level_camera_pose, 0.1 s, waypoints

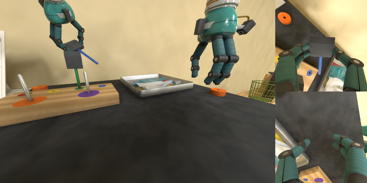R 188 46 264, -1 100 1, 0 1 -100, 61, tips 0 -39 146, 12 39 147, -12 39 147. L -285 -57 454, -18 79 59, 50 -44 74, 57, tips 0 38 145, 12 -36 147, -12 -36 147. Base. Head 0 20. Camera 157, 0 34 94, 100 0 0
R547512316499600501500501400061t500500500i500500500m500500500 L429486363482579559550456574057t500500500i500500500m500500500 B500500500 E500500

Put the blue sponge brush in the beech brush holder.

L434483363479573566559456567042t500483497i500514498m500514498 E501501
